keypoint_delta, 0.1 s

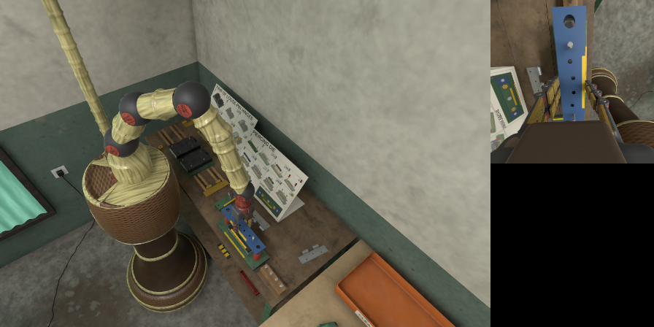R 17 1205 660, -1 100 0, -80 0 -60, 53. Base. Camera 2173, 2 76 65, 100 -3 0

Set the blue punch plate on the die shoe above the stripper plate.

R500500501494500493509500505 B500500500
